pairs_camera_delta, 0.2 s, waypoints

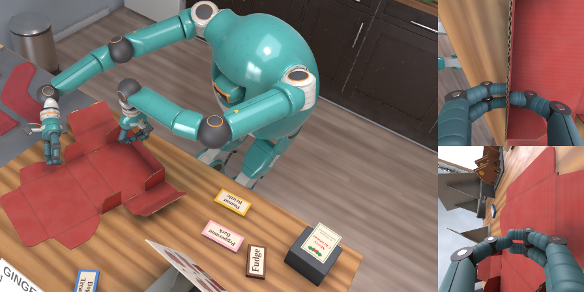R -506 57 1325, 21 94 -27, -48 34 81, 0, tips 0 -6 129, 12 3 130, -12 3 130. L -283 -17 1456, -7 64 77, -78 45 -44, 0, tips 0 4 124, 12 -12 128, -12 -11 128. Base. Camera 1128, 12 -68 -72

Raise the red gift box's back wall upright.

R: position x=+18 y=-12 z=+5 rotation rx=-1.7 ry=-5.1 rz=-0.4 thumb thumb_x=+0 thumb_y=+1 thumb_z=+0 index index_x=+0 index_y=+0 index_z=+0 middle middle_x=+0 middle_y=+0 middle_z=+0 | L: position x=-1 y=+8 z=+7 rotation rx=-0.2 ry=+0.2 rz=-0.4 thumb thumb_x=+0 thumb_y=-8 thumb_z=-4 index index_x=+0 index_y=+12 index_z=-5 middle middle_x=+0 middle_y=+12 middle_z=-5 | base forward=+0 left=+0 turn_left=+0.0
